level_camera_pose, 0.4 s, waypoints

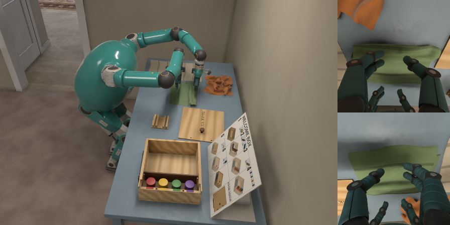R 98 1019 1553, 2 100 0, 14 -1 99, 41, tips 0 -29 146, 12 29 147, -12 29 147. L 222 1020 1532, -3 100 1, -14 1 -99, 41, tips 0 30 146, 12 -29 147, -12 -29 147. Base. Camera 1090, 2 63 77, 100 -4 0
R524755638502600500514499599041t500500500i500500500m500500500 L555755633497600501486501401041t500500500i500500500m500500500 B500500500

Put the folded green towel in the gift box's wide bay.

R525768639502600500514499599041 L555767633497600502486502401041
